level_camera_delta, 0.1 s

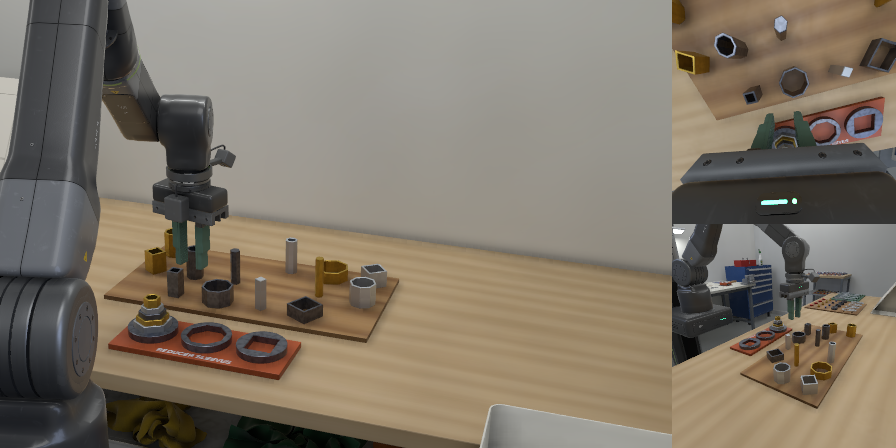R -211 579 1293, 0 100 0, 89 0 -46, 27. Base. Camera 1476, 1 37 93, 100 -3 0

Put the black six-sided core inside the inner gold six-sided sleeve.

R527500548501513499500 B500500500
